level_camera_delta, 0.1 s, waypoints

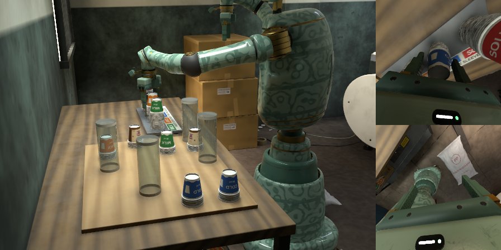R 193 193 2001, 0 100 0, 26 0 97, 110. L -175 445 1656, 0 100 0, 56 0 83, 69. Base. Camera 519, -1 31 95, 100 2 0

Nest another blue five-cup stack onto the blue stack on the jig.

R501500499500500500500 L500457491500500500500 B500500500
